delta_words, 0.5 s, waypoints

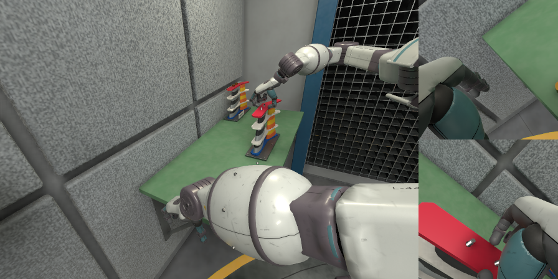R 270 375 991, 6 99 11, -86 0 51, 27, tips 24 24 135, 26 88 135, 9 56 79. L -124 559 407, 1 100 0, 80 -1 -60, 119, tips 21 14 152, 34 -128 154, 9 -130 155. Base. Camera 1422, -4 49 87, 100 8 0

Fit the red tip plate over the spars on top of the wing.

R right 0 tipaway 0 open 3t498498504i500502500m500500500 Lt501500501i500498500m500500500 B500500500
